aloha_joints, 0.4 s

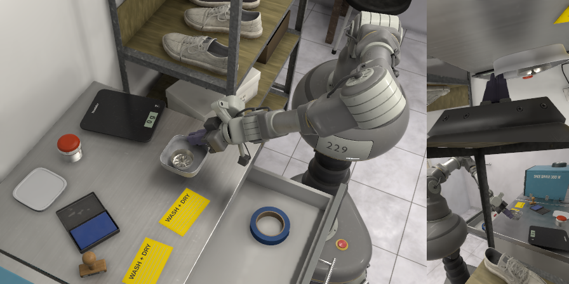R joints -3 67 -49 130 27 -18 57, 264 -400 944, -12 -78 -61, 98 -18 3, 2. Torso joints 219. Camera 1103 -125 2010, -61 -16 -77, -27 96 2
[-0.058, 1.164, -0.847, 2.262, 0.475, -0.313, 1.000, 0.02, 0.219]

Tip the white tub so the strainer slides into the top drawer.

[-0.351, 1.193, -0.924, 2.337, 0.464, -0.226, 0.883, 0.04, 0.219]
